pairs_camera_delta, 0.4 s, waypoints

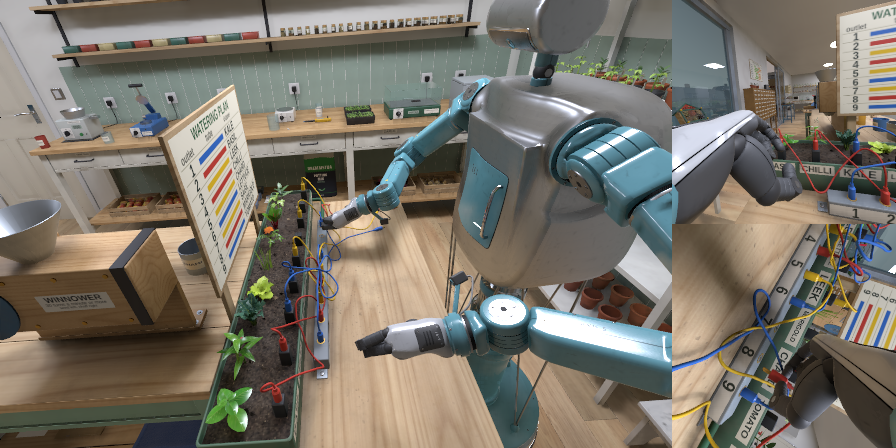R -31 -13 1071, -60 3 80, -69 49 -53, 0, tips 19 36 106, 19 58 108, 7 45 63. L 58 207 565, -60 36 71, 77 2 64, 12, tips 17 -28 106, 17 -66 108, 6 -44 74. Base. Camera 652, -7 -84 -54

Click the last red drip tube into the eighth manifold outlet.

R: position x=-27 y=+16 z=-1 rotation rx=+2.5 ry=-3.4 rz=+7.0 grip=-1 thumb thumb_x=+2 thumb_y=+24 thumb_z=-16 index index_x=+5 index_y=-23 index_z=-17 middle middle_x=+0 middle_y=+0 middle_z=+0 | L: position x=+0 y=+0 z=+0 grip=+1 thumb thumb_x=+0 thumb_y=+1 thumb_z=+0 index index_x=+0 index_y=+0 index_z=+0 middle middle_x=+0 middle_y=+0 middle_z=-1 | base forward=+0 left=+0 turn_left=+0.0
